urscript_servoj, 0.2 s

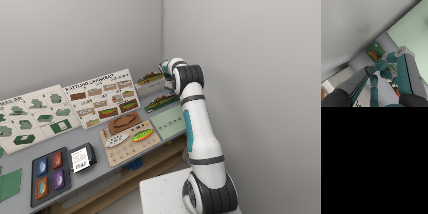R joints 4 55 66 -24 54 -91, 761 -131 88, 9 -33 -94, -16 93 -34, 17, tips 0 9 142, 19 -6 119, 13 16 120, -13 16 120, -19 -5 119. Torso joints 699. Base. Camera 19 167 814, 63 -16 -76, -25 -97 0
servoj([0.0715, 0.9668, 1.1588, -0.4146, 0.9344, -1.5848])
rq_move(227)
set_thumb([0.000, 0.009, 0.142])
set_index([0.019, -0.006, 0.119])
set_middle([0.013, 0.016, 0.120])
set_ring([-0.013, 0.016, 0.120])
set_little([-0.019, -0.005, 0.119])
set_torso([0.699])
set_base([0.000, 0.000, 0.0000])

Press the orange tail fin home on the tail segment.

rq_move(223)
set_thumb([0.000, 0.000, 0.146])
set_index([0.025, -0.008, 0.109])
set_middle([0.015, 0.021, 0.111])
set_ring([-0.016, 0.022, 0.109])
set_little([-0.025, -0.008, 0.110])
